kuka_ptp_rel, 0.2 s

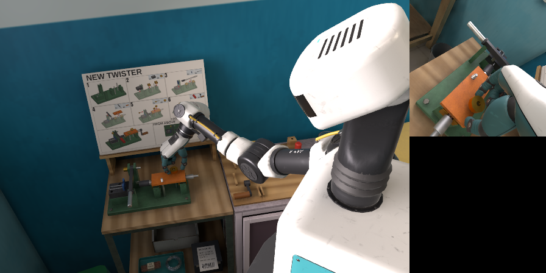R joints 47 19 54 47 -87 -65, 599 -315 106, 0 0 -100, 55 83 0, 21, tips 15 22 124, 15 73 125, 6 43 74, -10 40 66, -21 39 60. Torso joints 461. Base. Camera -39 363 911, 48 -65 -59, -83 -55 -7

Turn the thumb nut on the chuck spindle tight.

PTP_REL {A1 -0.03, A2 -0.19, A3 0.17, A4 -0.17, A5 0.00, A6 0.18}
GRIP(18.2)
